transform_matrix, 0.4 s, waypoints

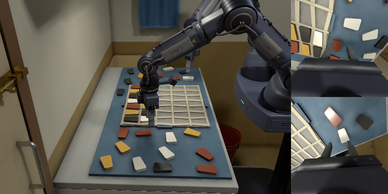R 378 -256 85, 0 0 -100, -38 -93 0, 48. L 570 241 87, -1 0 -100, -21 98 0, 48. Base. Camera 533 1101 650, 5 -88 -48, -100 -5 -2
right matrix: 0.925 -0.379 -0.001 0.378 -0.379 -0.925 0.003 -0.256 -0.002 -0.002 -1.000 0.085; gripper: 0.048
left matrix: -0.978 -0.208 -0.007 0.570 -0.208 0.978 0.002 0.241 0.007 0.004 -1.000 0.087; gripper: 0.048
base: 0.000 0.000 0.000

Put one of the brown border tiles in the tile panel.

right matrix: 0.996 -0.092 -0.001 0.378 -0.092 -0.996 -0.003 -0.277 -0.001 0.003 -1.000 0.046
left matrix: -0.974 -0.228 0.000 0.595 -0.228 0.974 0.002 0.235 -0.001 0.002 -1.000 0.046
